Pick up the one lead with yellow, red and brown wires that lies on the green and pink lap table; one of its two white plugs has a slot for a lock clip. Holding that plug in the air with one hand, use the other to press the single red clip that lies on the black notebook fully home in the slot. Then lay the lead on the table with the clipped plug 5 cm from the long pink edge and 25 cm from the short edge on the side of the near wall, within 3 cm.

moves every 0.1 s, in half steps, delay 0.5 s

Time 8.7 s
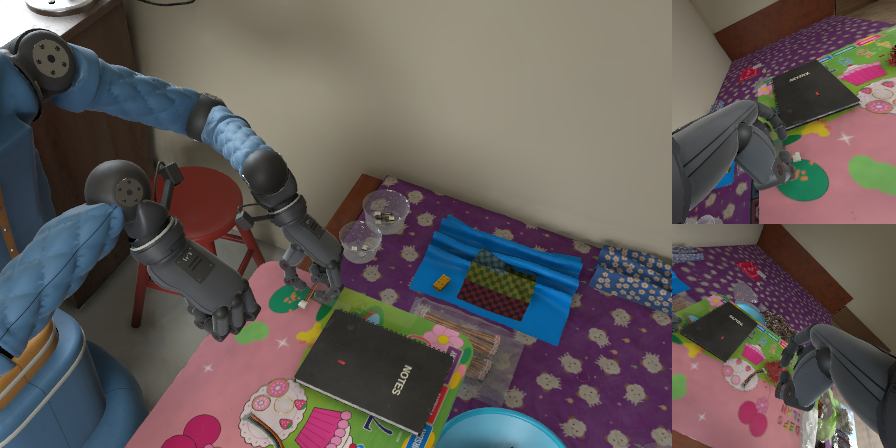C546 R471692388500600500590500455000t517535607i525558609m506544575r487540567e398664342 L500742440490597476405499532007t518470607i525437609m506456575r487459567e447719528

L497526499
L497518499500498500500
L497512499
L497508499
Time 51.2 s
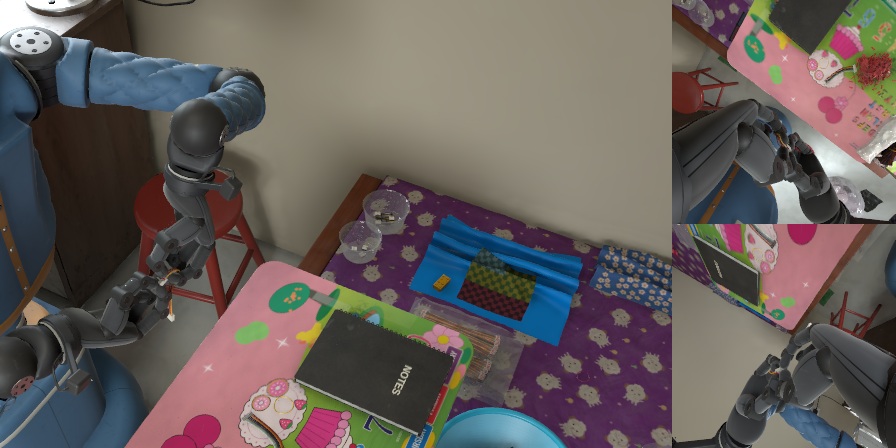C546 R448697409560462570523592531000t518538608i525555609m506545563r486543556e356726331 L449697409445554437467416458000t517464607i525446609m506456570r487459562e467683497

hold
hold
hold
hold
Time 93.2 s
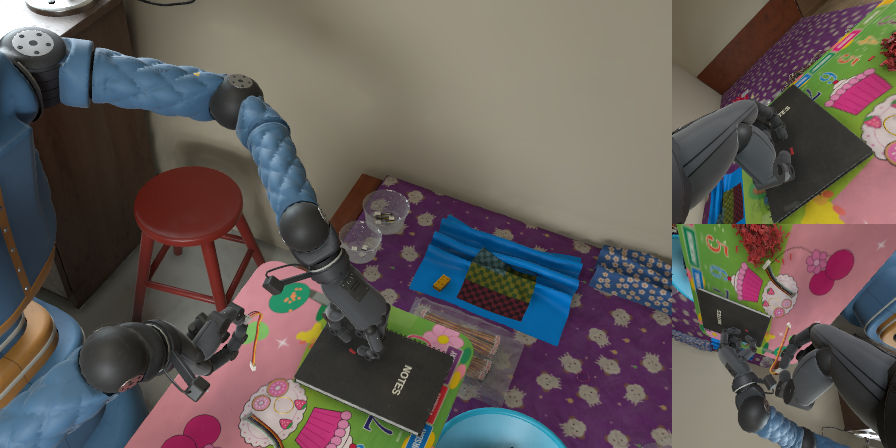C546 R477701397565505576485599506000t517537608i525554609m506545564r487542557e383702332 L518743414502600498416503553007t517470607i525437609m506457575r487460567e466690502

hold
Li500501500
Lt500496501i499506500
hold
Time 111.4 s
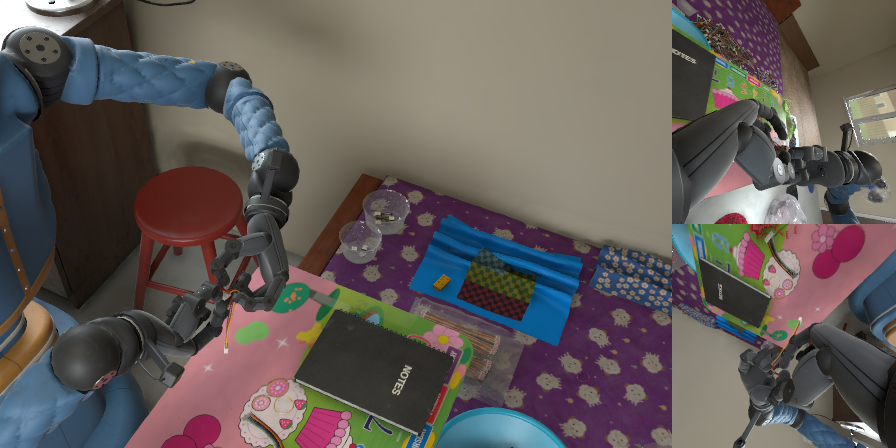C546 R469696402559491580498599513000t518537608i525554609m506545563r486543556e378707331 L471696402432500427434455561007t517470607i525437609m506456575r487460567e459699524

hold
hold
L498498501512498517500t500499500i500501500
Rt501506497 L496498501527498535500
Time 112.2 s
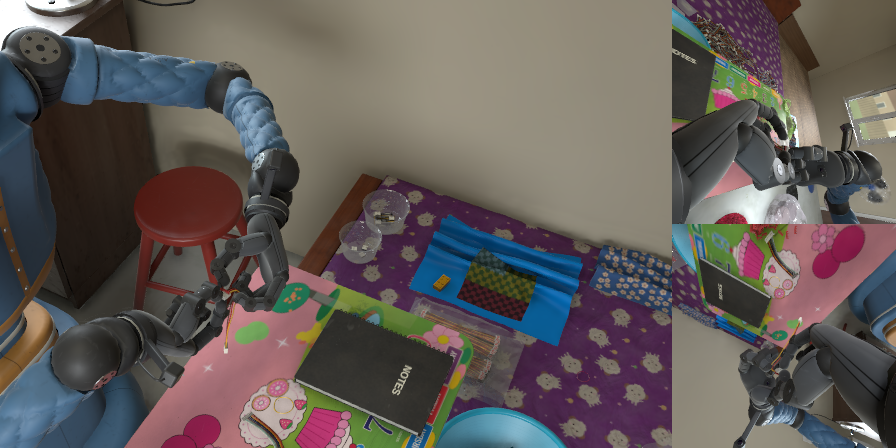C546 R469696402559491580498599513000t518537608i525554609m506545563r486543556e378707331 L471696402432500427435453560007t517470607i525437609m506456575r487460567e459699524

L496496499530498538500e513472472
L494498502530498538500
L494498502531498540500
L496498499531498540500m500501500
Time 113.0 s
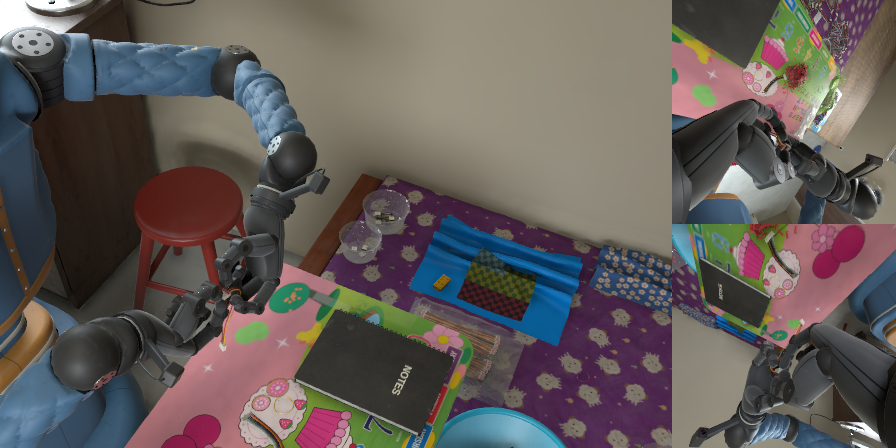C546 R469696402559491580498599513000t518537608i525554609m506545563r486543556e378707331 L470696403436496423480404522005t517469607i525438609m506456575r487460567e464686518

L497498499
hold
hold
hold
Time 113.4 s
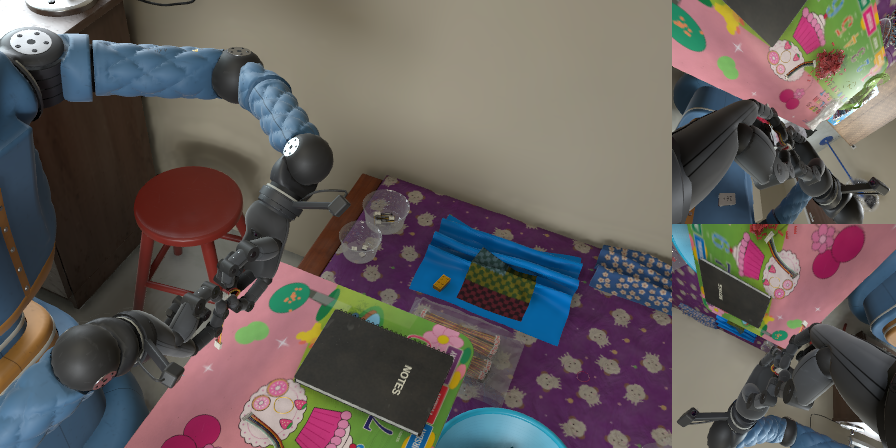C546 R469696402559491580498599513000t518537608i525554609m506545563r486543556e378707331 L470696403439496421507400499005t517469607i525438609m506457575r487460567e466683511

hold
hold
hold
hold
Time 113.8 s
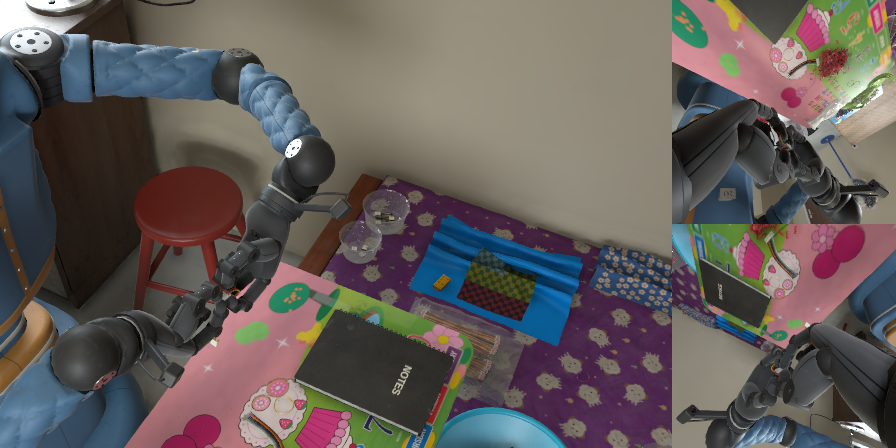C546 R469696402559491580498599513000t518537608i525554609m506545563r486543556e378707331 L470696403439496421509400498005t517469607i525438609m506456575r487460567e466683510

L499496503
hold
hold
L498498501
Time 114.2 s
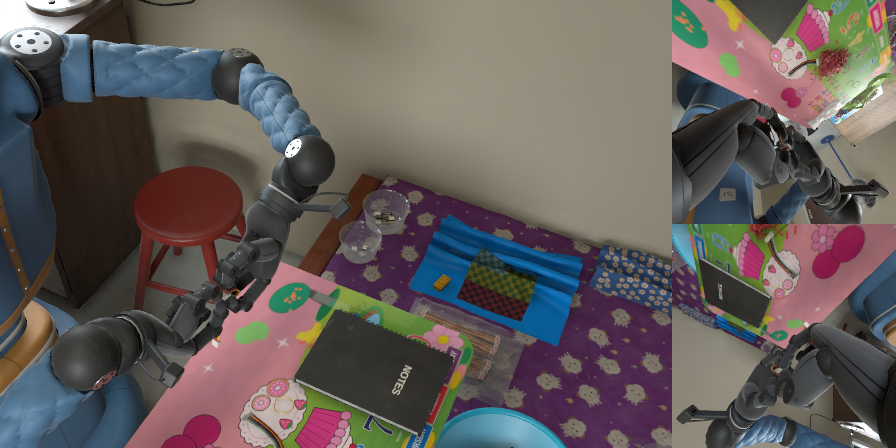C546 R469696402559491580498599513000t518537608i525554609m506545563r486543556e378707331 L470696403439496421508400498005t517469607i525438609m506456575r487460567e466683510

hold
hold
hold
hold
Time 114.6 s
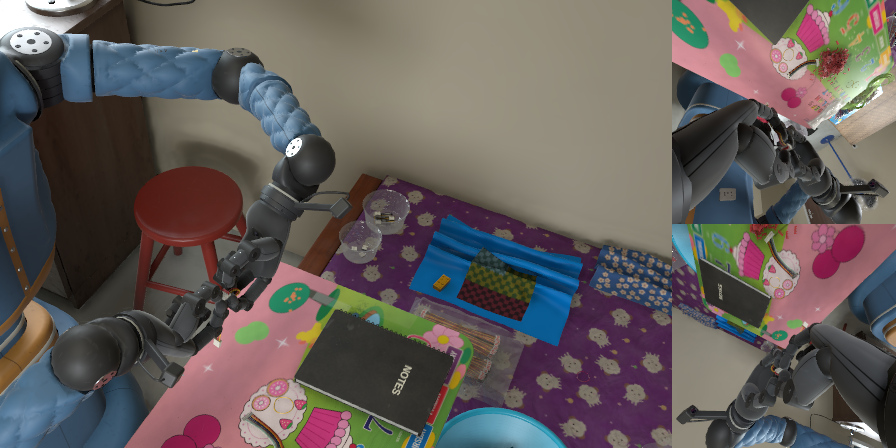C546 R469696402559491580498599513000t518537608i525554609m506545563r486543556e378707331 L470696403439496421508400498005t517469607i525438609m506456575r487460567e466683511

hold
hold
Lt500497500i499504500
Lt500496500i499505500
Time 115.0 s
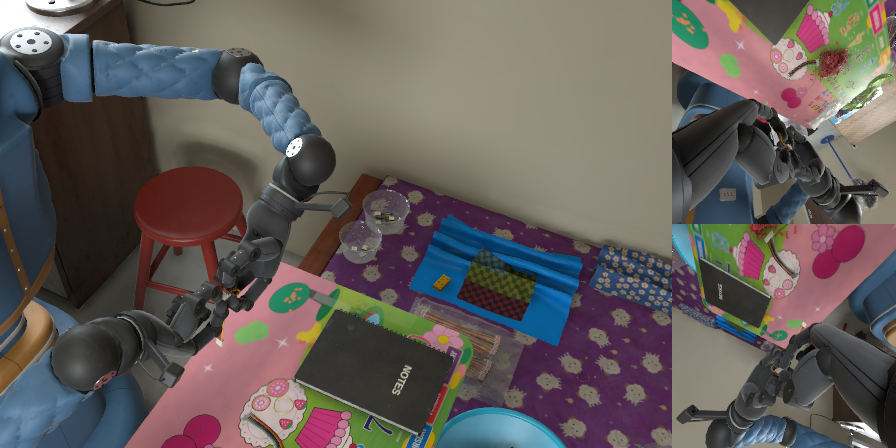C546 R469696402559491580498599513000t518537608i525554609m506545563r486543556e378707331 L470696403439496421508400498005t517469607i525438609m506456575r487460567e466683511

Lt500496500i499505500
Lt500497500i499506499
Lt500497500i499505499
Lt500497500i499505500
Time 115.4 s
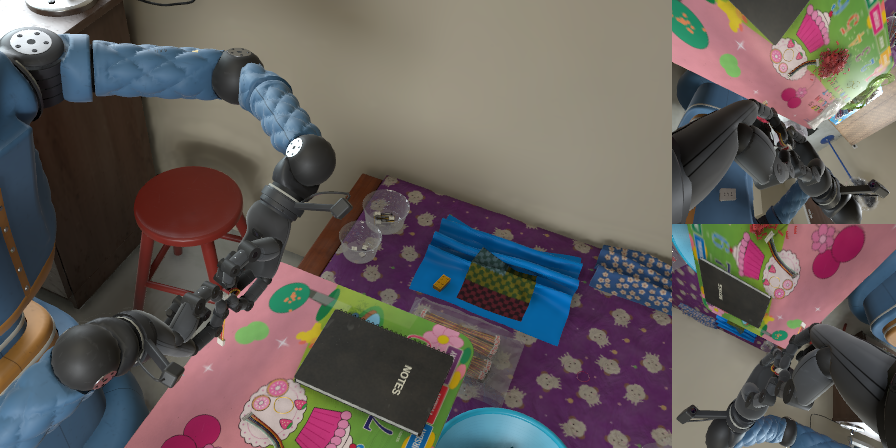C546 R469696402559491580498599513000t518537608i525554609m506545563r486543556e378707331 L470696403439496421508400498005t517469607i525438609m506456575r487460567e466683511

Lt500496500i500499500
Lt501498499i500503499
Lt501493496i499508495m500501497r500500498
Lt502489493i499513492r500500497
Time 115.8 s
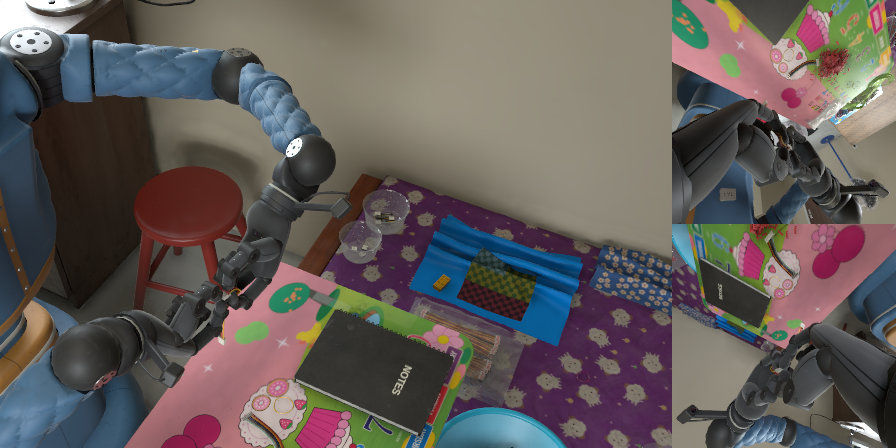C546 R469696402559491580498599513000t518537608i525554609m506545563r486543556e378707331 L470696403439496421508400498000t517464608i525445609m506456575r487460567e466683511

Rt500506497 Lt502486492i499514491m500500497r500500497
Lm500500497r500500497
Lm500500497r500500497
Lt503486492m500500497r500500497
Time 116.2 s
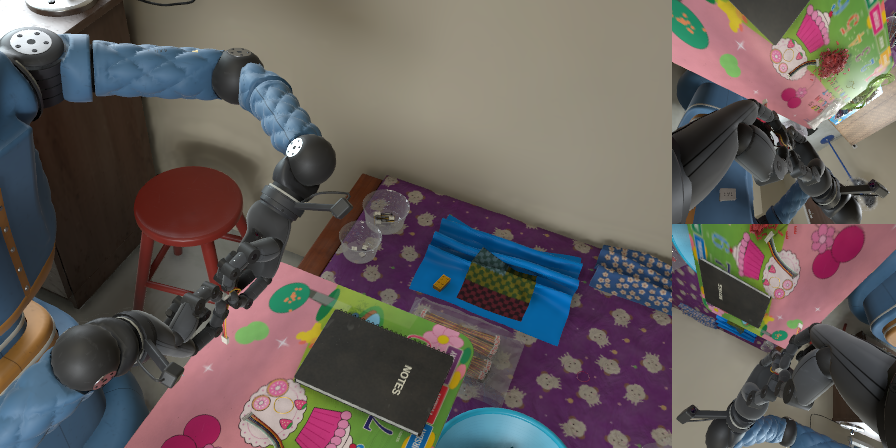C546 R469696402559491580498599513000t518537608i525554609m506545563r486543556e378707331 L470696403439496421508400498000t517463608i525446609m506456575r487460567e466683511

Lm500500497r500500497
Lm500500497r500500497
Lm500500497
Li499513491m500500497r500499498
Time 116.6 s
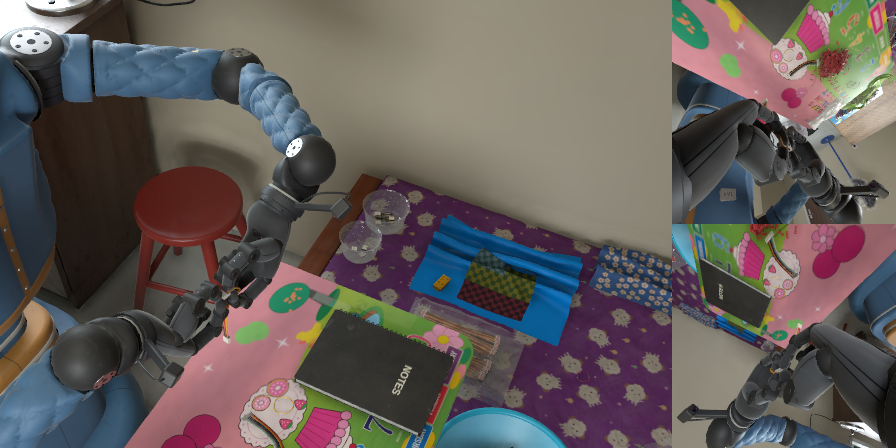C546 R469696402559490580498599513000t517537608i525554609m506545563r486543556e378707331 L470696403439496421509400498000t517463608i524448609m506456571r487460563e466683511

hold
hold
Lm500499499r500499499
hold
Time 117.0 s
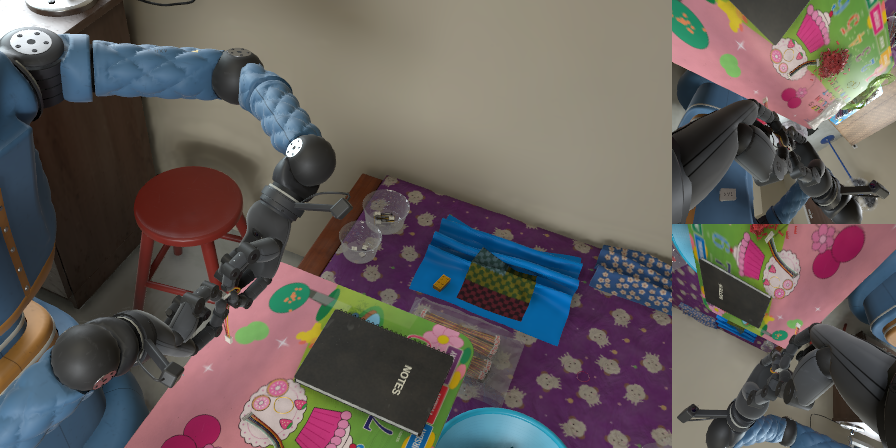C546 R469696402559491580498599513000t517537608i525554609m506545563r486543556e378707331 L470696403439496421509400498000t517463608i524448609m506456567r487460559e466683511

hold
hold
Lr500499500
Lt502491494i499508494m500500502r500500502
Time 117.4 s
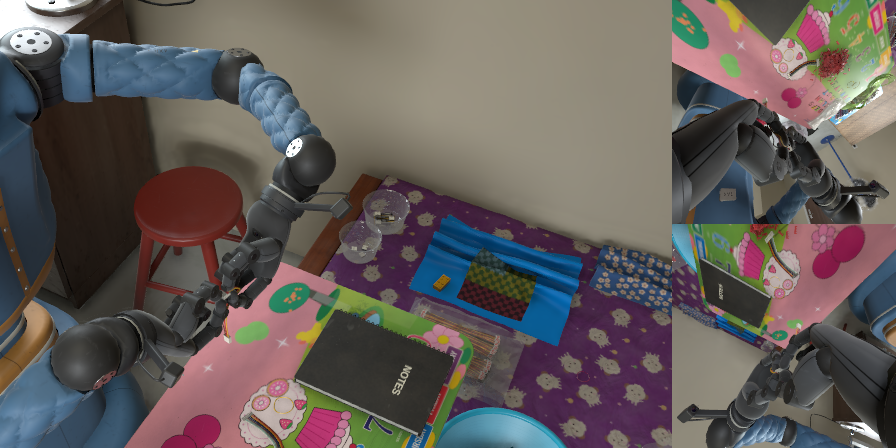C546 R469696402559491580498599513000t517537608i525554609m506545563r486543556e378707331 L470696403439496421509400498000t517463608i524448609m506456564r487459557e466683511

Lt501500498i500498498m500500506r500501505
Lt501506500i501491500m500502509r500503507
Lt500507500i501490500m500501508r500502507
Li501492501m500500506r500501505
Li500497500
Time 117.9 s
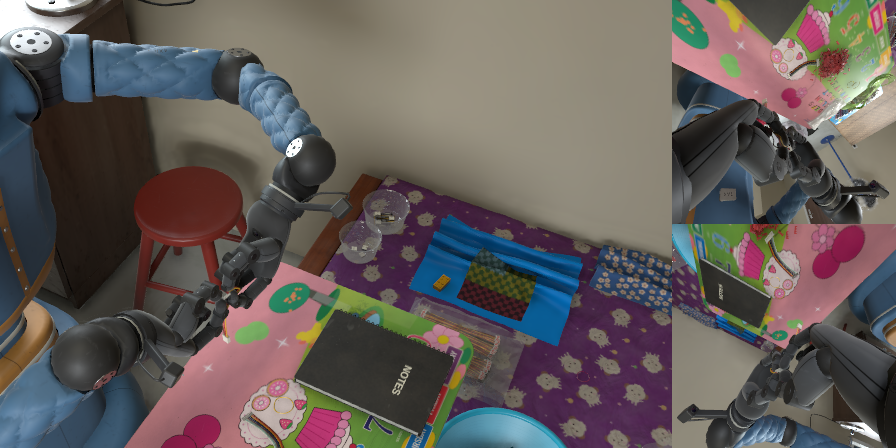C546 R469696402559491580498599513000t517537608i525554609m506545563r486543556e378707331 L470696403439496421508400498000t517463608i524448609m506455564r486458557e466683511

hold
Li500501500
hold
L498498501501500497500
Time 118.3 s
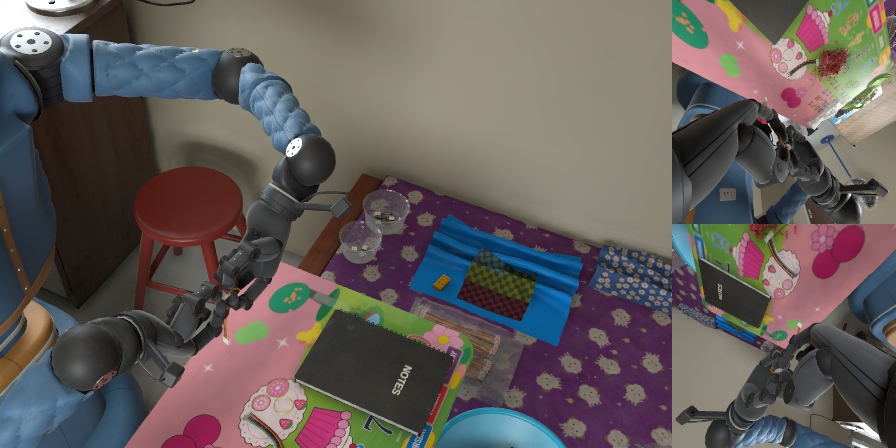C546 R469696402559491580498599513000t517537608i525554609m506545563r486543556e378707331 L470696403439496421508400499002t518467607i525440608m506457572r487460564e466683511

L502496506502506487500
L505494509500512475500
L506492506499516462500e505472490
L505490502500520451500
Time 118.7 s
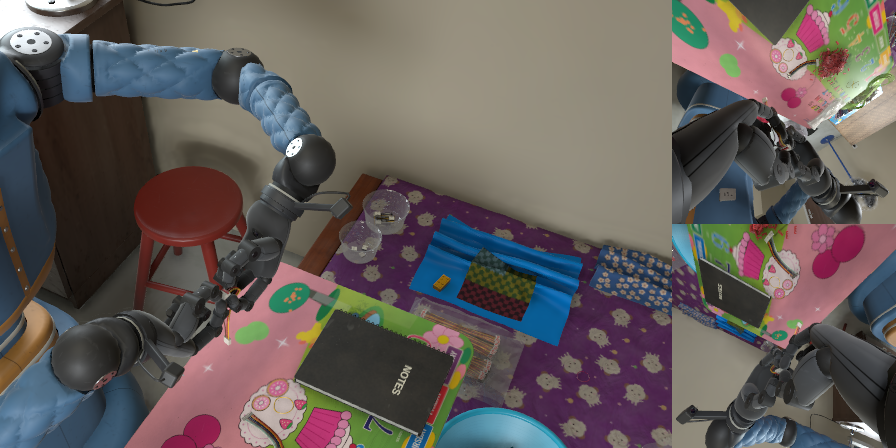C546 R469696402559491580498599513000t517537608i525554609m506545563r486543556e378707331 L470696403439496421508400498006t517470607i525437608m506456575r487460566e466683511

L503488501500524447500
L503488501502524446500
L502488499502522446500
L500488500500522447500
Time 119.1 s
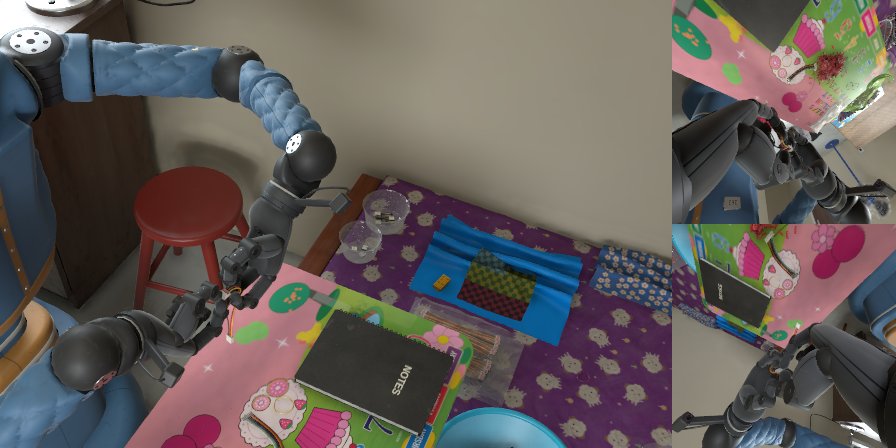C546 R469696402559491580498599513000t517537608i525554609m506545563r486543556e378707331 L471696404435502424498400498006t517470607i525438609m506456575r487460566e466681510

L498490501500524447500
L498490501500524447500
L497490499500524447500e498474501
L495492498500522447500
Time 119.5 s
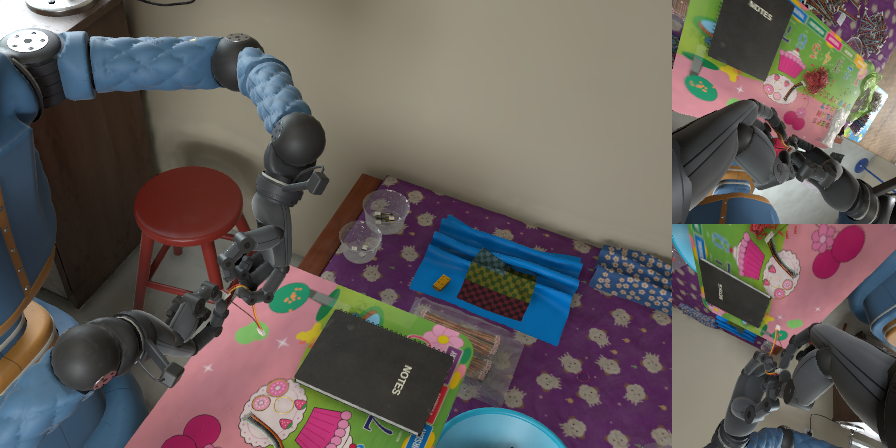C546 R469696402559491580498599513000t517537608i525554609m506545563r486543556e379707331 L472695405429529436460408502006t517470607i525438609m506456575r487460566e467674509

L494492496500522447500
L494494496500524447500
L492494496500524447500
L490494497499522448500
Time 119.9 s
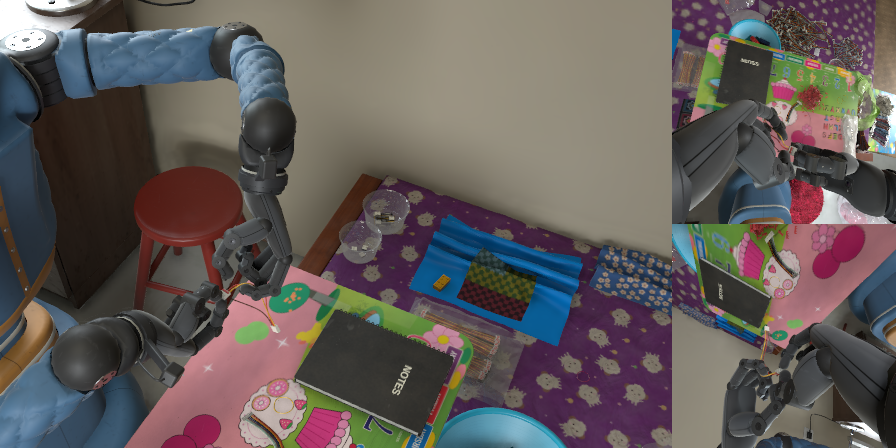C546 R469696402559490580498599513000t517537608i525554609m506545563r486543556e379707331 L473694405437557448428432512006t517470607i525438609m506456575r487460566e467669508

L491496499499522448500
L493498498500522451500e498492505
L495498498500514470500
L496496499
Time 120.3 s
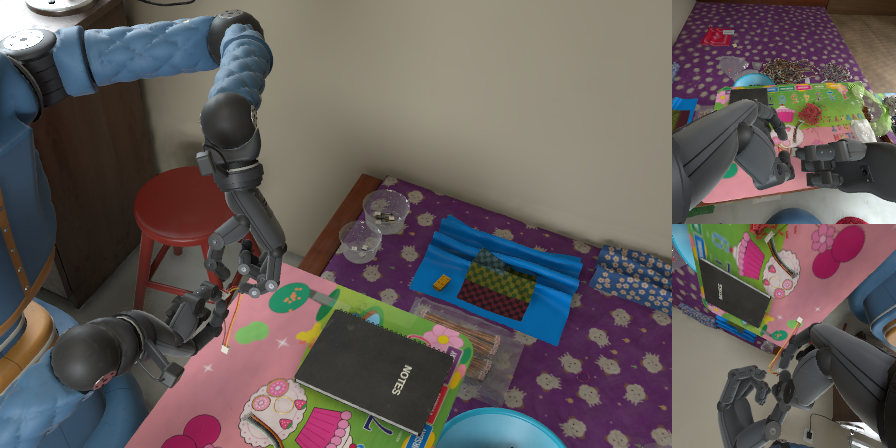C546 R469696402559491580498599513000t517537608i525554609m506545563r486543556e379707331 L473694405457580458410466528006t517470607i525438609m506456575r487460566e466664509

hold
hold
hold
hold
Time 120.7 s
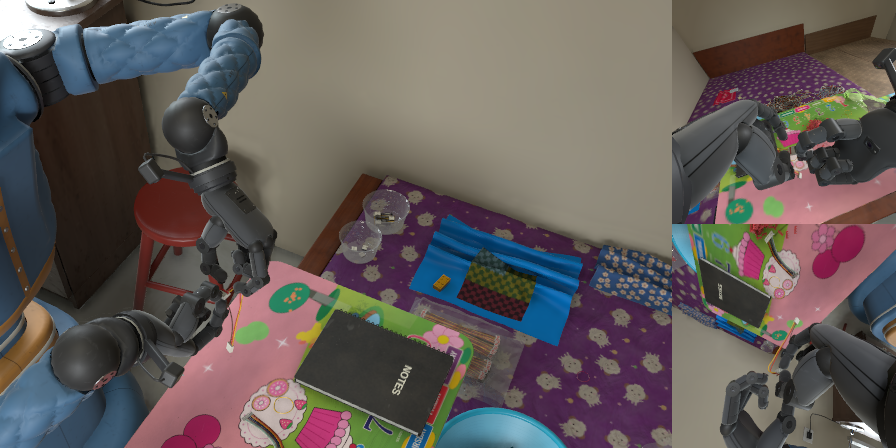C546 R469696402559491580498599513000t517537608i525554609m506545563r486543556e379707331 L473694404485591462410503544006t517470607i525438609m506456575r487460566e466662511

hold
L499498503
hold
L498498501
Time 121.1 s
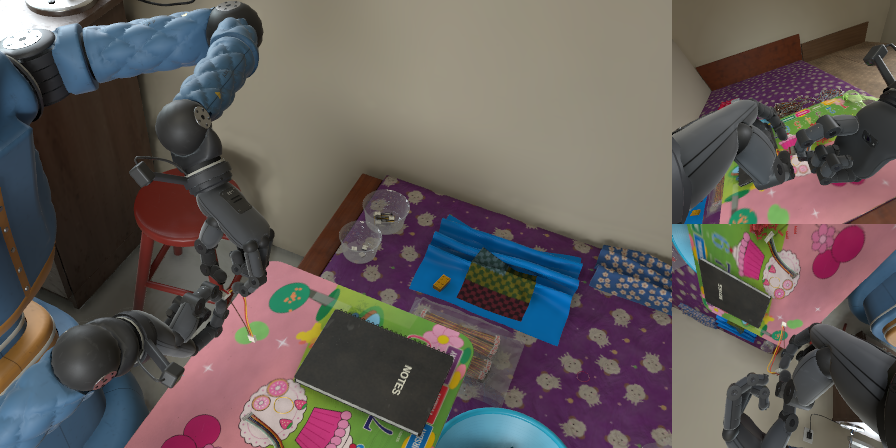C546 R469696402559491580498599513000t517537608i525554609m506545563r486543556e378707331 L473694404488592463411507546006t517470607i525438609m506456575r487460566e466662512

hold
hold
hold
hold
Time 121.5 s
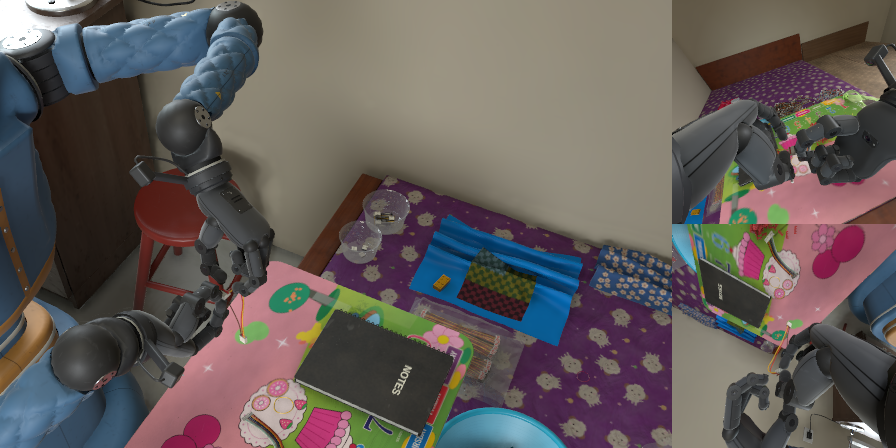C546 R469696402559491580498599513000t517537608i525554609m506545563r486543556e379707331 L473694404488592463411507546006t517470607i525438609m506456575r487460566e466662512

hold
L496502499504500494500
L495506498507502489500
L494506496507502489500
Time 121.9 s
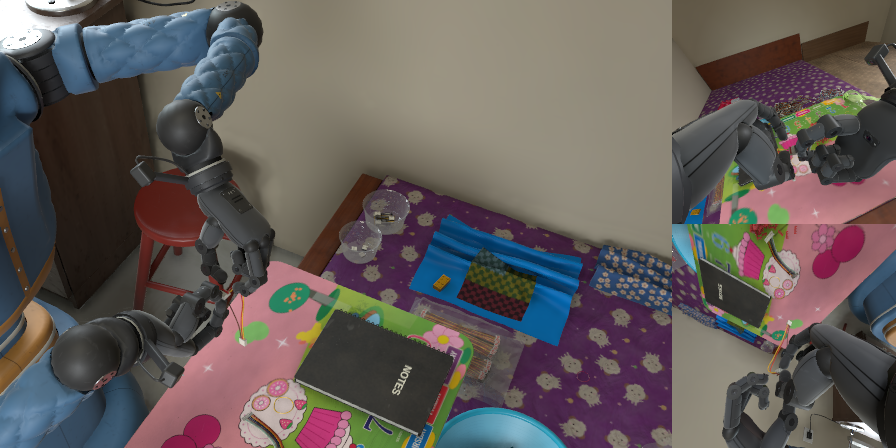C546 R469696402559491580498599513000t517537608i525554609m506545563r486543556e379707331 L473694404487592462411507546006t517470607i525438609m506456575r487460566e466662512

L494506496507500491500
L497502499504500494500
hold
hold
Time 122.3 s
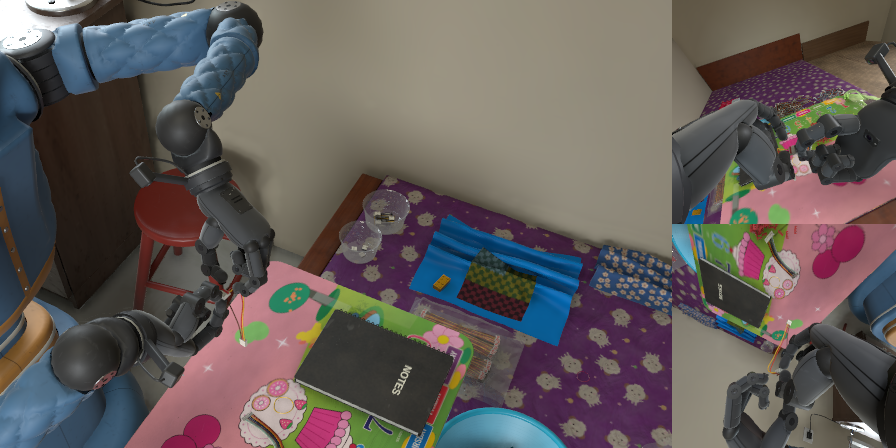C546 R469696402559491580498599513000t517537608i525554609m506545563r486543556e378707331 L473695404489593464411507546006t517470607i525438609m506456575r487460566e466662511

hold
Lt500498500i500502500
Lt500495500i499505500
hold
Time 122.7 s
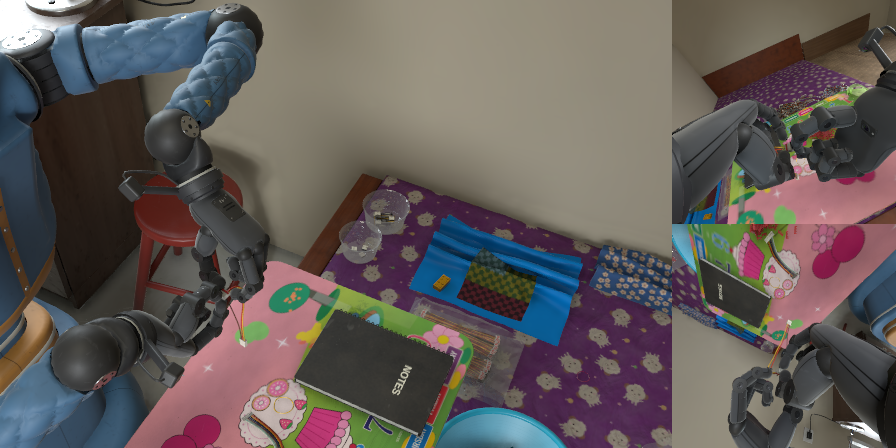C546 R469696402559491580498599513000t517537608i525554609m506545563r486543556e379707331 L472697403495595468412511547006t517470607i525438609m506456575r487460566e466661508

Lt500499500i499505500
Lt500503500i499505500
Li499505500
Lt501499499i500500499
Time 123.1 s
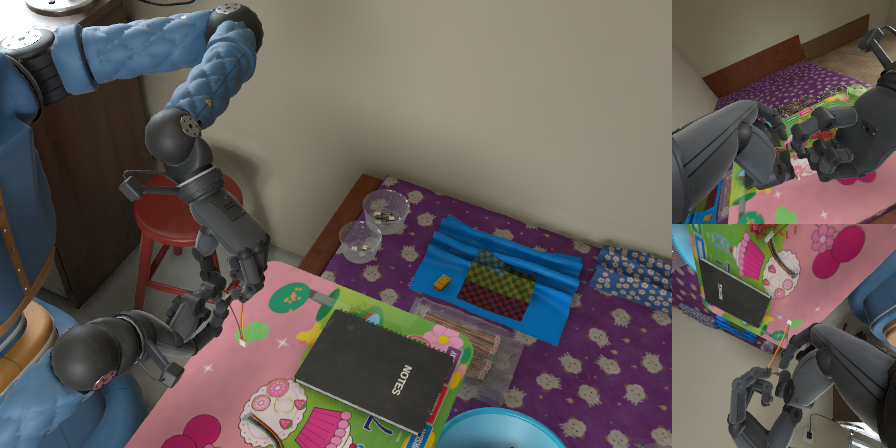C546 R469696402559491580498599513000t517537608i525554609m506545563r486543556e379707331 L473697404495595468412511547006t517470607i525438609m506456575r487460566e466661509

Lt501496499i500501498m500500498r500499499
Lt501493498i500503497m500500497r500500497
Lm500500497
Lt501493497i500506497m500500497r500500497
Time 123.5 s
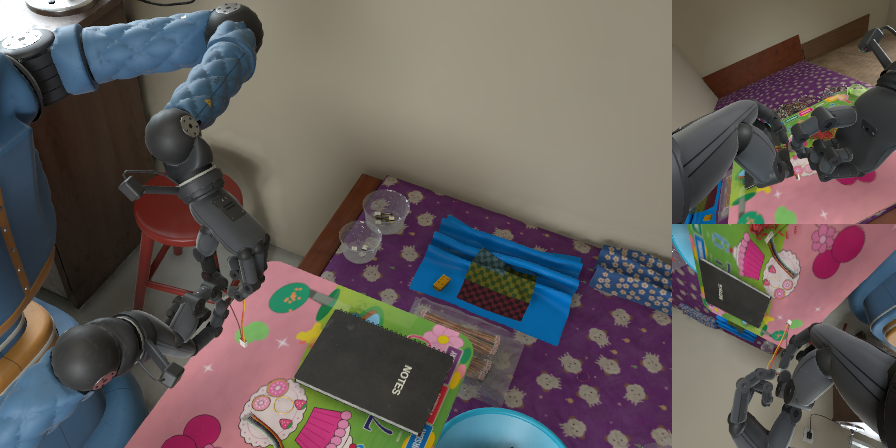C546 R469696402559491580498599513000t517537608i525554609m506545563r486543556e379707331 L473696404495595468412511547001t517467608i525445609m506456575r487460566e466661509

Lm500500497r500500497
Lm500500497r500500497
Lm500500497r500500497
hold
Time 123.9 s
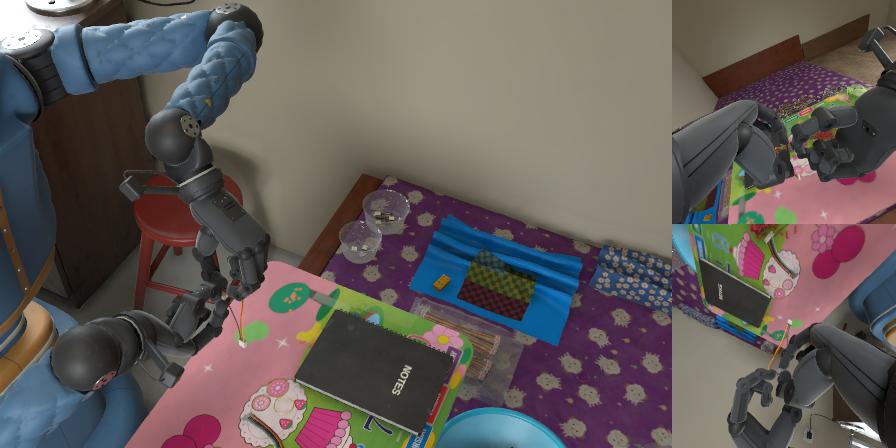C546 R469696402559491580498599513000t517537608i525554609m506545563r486543556e378707331 L473697404495595468412511547001t517468607i525445608m506456573r487460565e466661509

Lm500500497r500499497
Rt502504498i500496498
Rt501501499i500499499 Lm500500497
Rt500499500i500501500 Lm500500497r500499499
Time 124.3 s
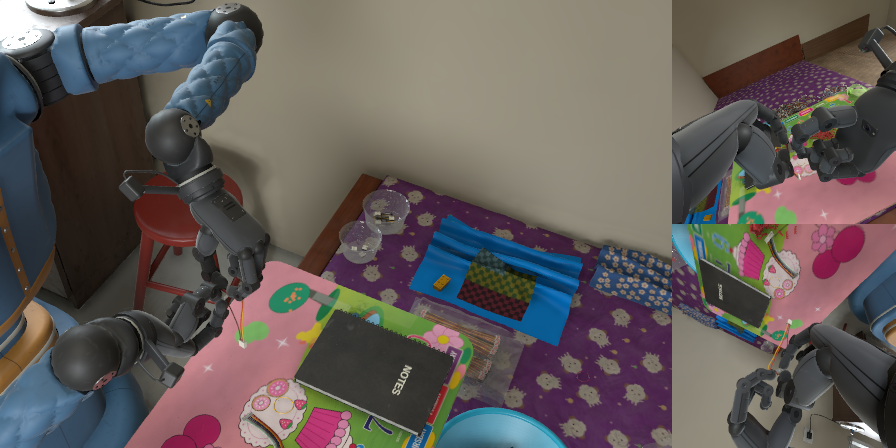C546 R469696402559491580498599513000t517537608i525554609m506545563r486543556e378707331 L473696404495595468412511547000t517467607i525445609m506456570r487460561e466661509

Rt500498500i500502500
Rt500497500i500503500
Rt500494500i501506500m500499504r500499503
Rt500496500m500499507r500499505
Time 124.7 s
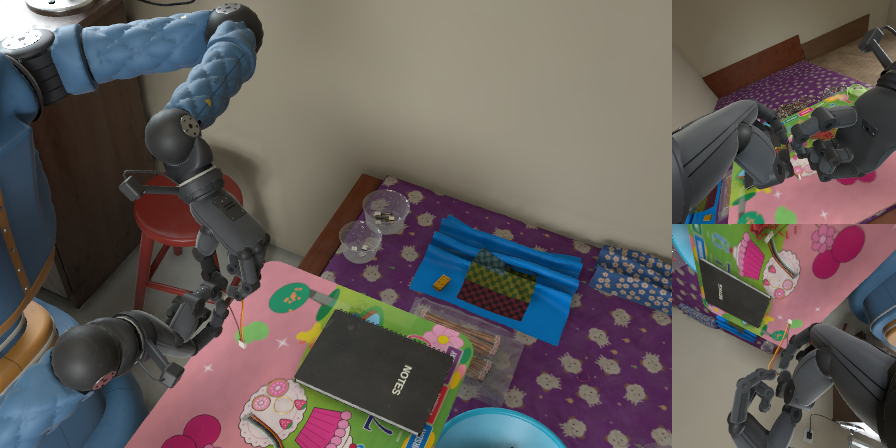C546 R469696402559491580498599513000t517537608i525554609m506545563r486543556e379707331 L473696404495595468412511547000t517467607i525445609m506456566r487459558e466661509

Ri500504500m500498507r500499505
Rm500500506r500499505
Rm500501505r500499505
Rr500499504
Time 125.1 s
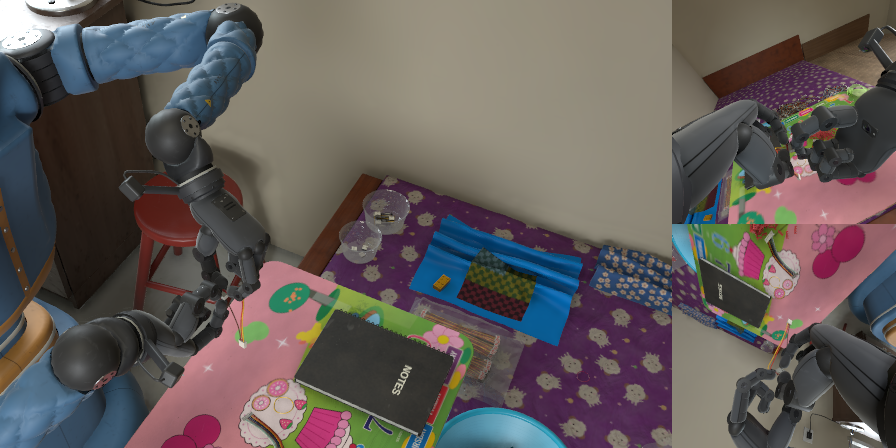C546 R469696402559491580498599513000t517535608i525556609m506545563r486543556e379707331 L473696404495595468412511547000t517467607i525445609m506456563r487458557e466661509

Rr500499503
R496498499m500500501
R486498486
R481498469498498501500
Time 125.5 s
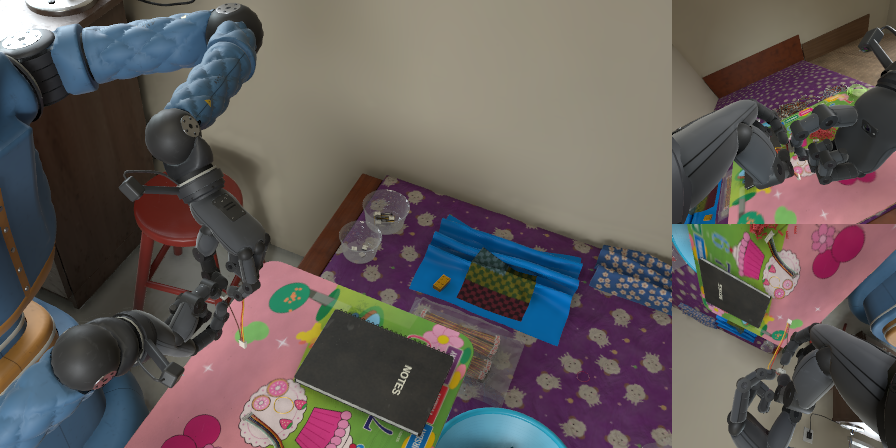C546 R469696402559491580498599513004t517531608i525561609m506543572r487541563e379707331 L473697404495595468412511547000t517467607i525445609m506456563r487458557e466661509

R491486463493494505500
R510470467489488506500
R517464477489488504500
R518470485489490504500 L499500503
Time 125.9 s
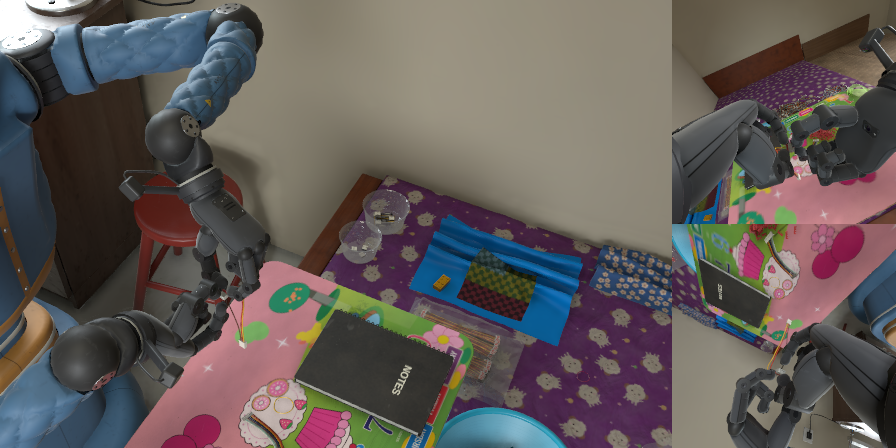C546 R469696402559491580498599513005t517531608i525561609m506544574r487540566e378707331 L473697404495595468412511547000t517467607i525445609m506456563r487458557e466661509

R516476490491492503500 L500510513501500502500
R511482494494494502500 L505522526504500505500
R506490498496498501500 L509534539505500507500
L513542548503500508500
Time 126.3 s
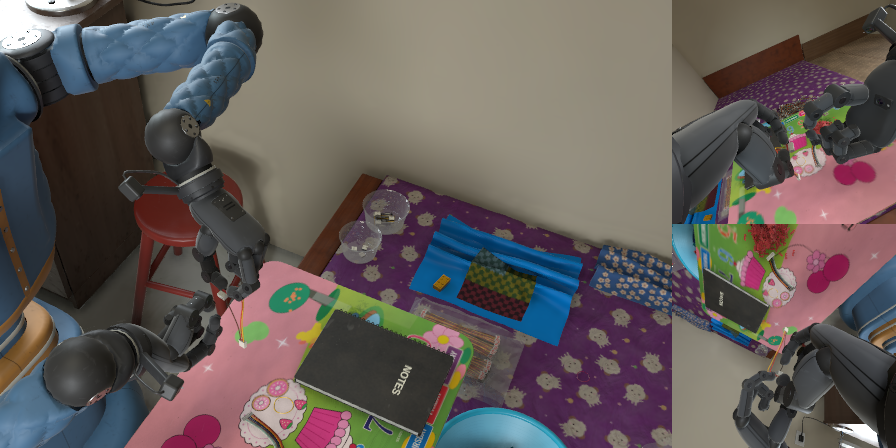C546 R469693394554497584495600507005t517531608i525561609m506544575r487540567e378703328 L473696404495595468412511547000t517467607i525445609m506456563r487458557e466661509

L514554559505500509500
L514564557506500511500
L501576534505500509500e494530525
L484582503505500507500e502532495
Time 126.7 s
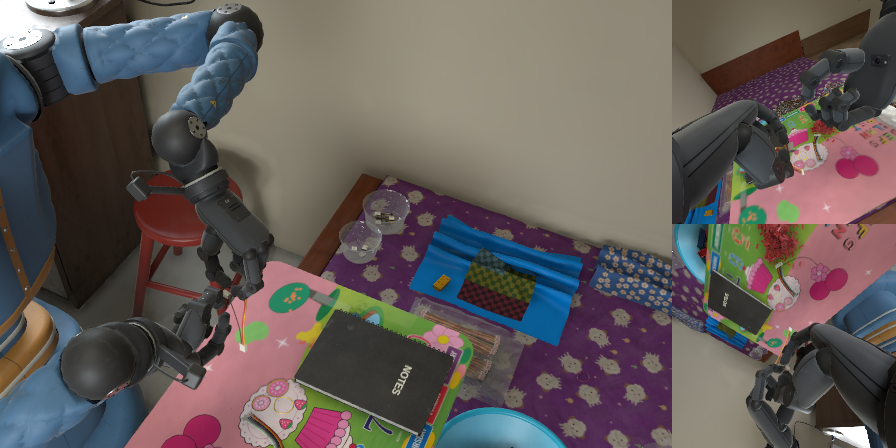C546 R472689392549503587492600501005t517531608i525561609m506544575r487540567e383696330 L474700407493595470412508547000t517467607i525445609m506456563r487458557e466663511

L471582478e509540471
L468580463e512544456
L466572459e510544450
L468566463e507542453
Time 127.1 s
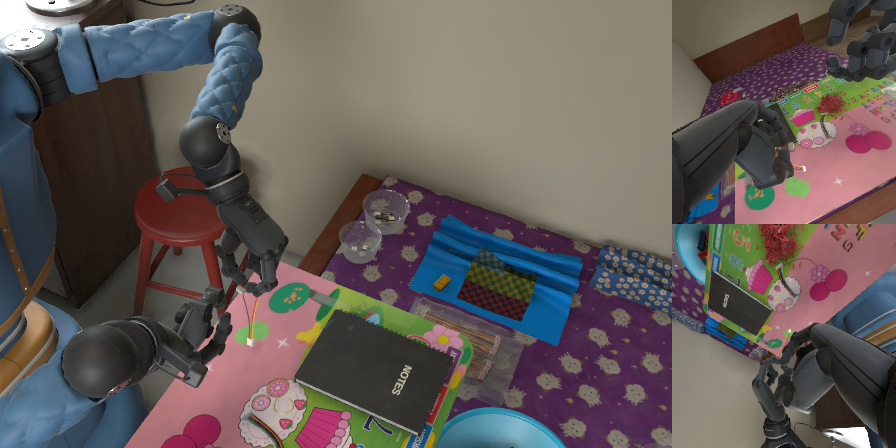C546 R472689392549504587492600500005t517531608i525561609m506544575r487540567e384695330 L477714419486595473412500547000t517467607i525445609m506456563r487458557e464669522

L473554471
L480542479
L486530486
L490524491
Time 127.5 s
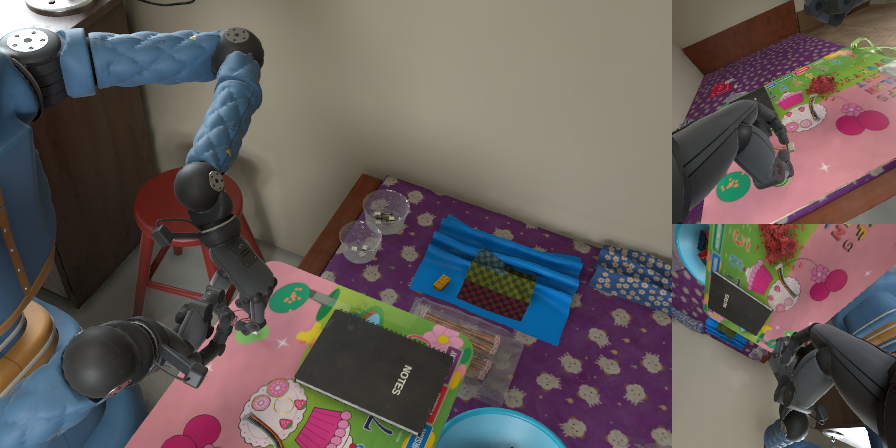C546 R472689392549504587492600501005t517531608i525561609m506544575r487540567e384695330 L471733414483595475412497547000t517467607i525445609m506456563r487458557e465677518

L492520494
L494514496
hold
hold
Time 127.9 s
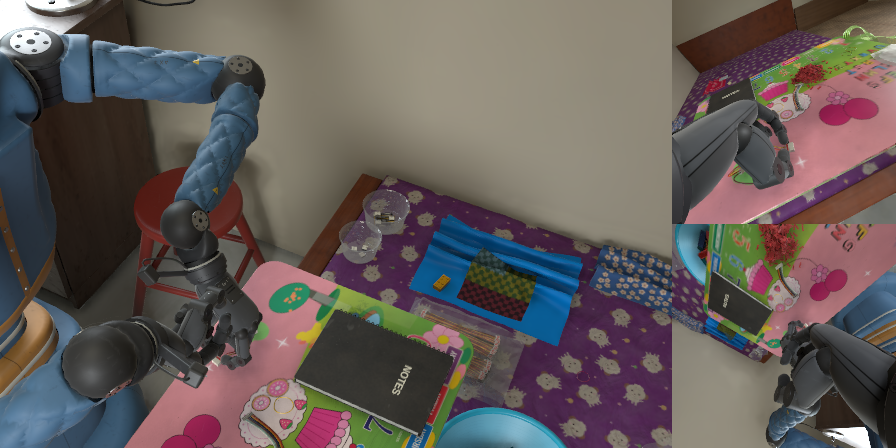C546 R472689392549504587492600501005t517531608i525561609m506544575r487540567e384695330 L466744408484595475412497547000t517467607i525445609m506456563r487458557e466686509

hold
hold
hold
L498498501
